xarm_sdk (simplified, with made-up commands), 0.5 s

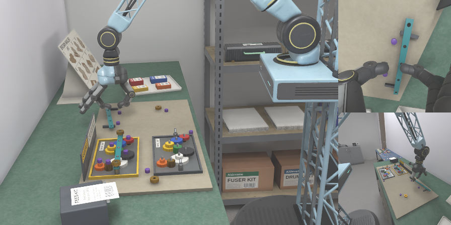R 747 32 65, 2 1 -100, 94 34 2, 23, tips 0 -24 158, 30 125 157, 0 22 160, -30 124 157. Base. Camera 407 1512 639, 8 -92 -37, -100 -7 -3
arm.set_servo_cartesian([746.7, 32.0, 65.0, 178.7, -0.3, 109.9])
arm.set_gripper_position(126)
arm.move_thumb(0.0, -24.2, 157.9)
arm.move_index(30.3, 124.5, 157.1)
arm.move_middle(0.0, 21.7, 160.2)
arm.move_ring(-30.3, 124.2, 156.9)
base.move(0.0, 0.0, 0.0)

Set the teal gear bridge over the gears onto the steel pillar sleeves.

arm.set_servo_cartesian([776.5, 16.9, 52.8, 178.4, 0.3, 106.2])
arm.set_gripper_position(125)
arm.move_thumb(0.0, -23.8, 157.9)
arm.move_index(30.3, 124.4, 157.2)
arm.move_middle(0.0, 21.6, 160.1)
arm.move_ring(-30.3, 124.3, 156.9)
base.move(0.1, 0.0, 0.0)
